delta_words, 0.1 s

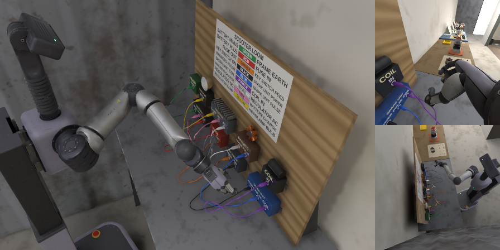R 152 797 633, 70 68 21, 29 -1 -96, 25, tips 13 13 90, 13 65 91, 5 36 62, -9 34 55. Base. Camera 1062, 0 65 76, 100 0 0

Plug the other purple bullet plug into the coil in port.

done
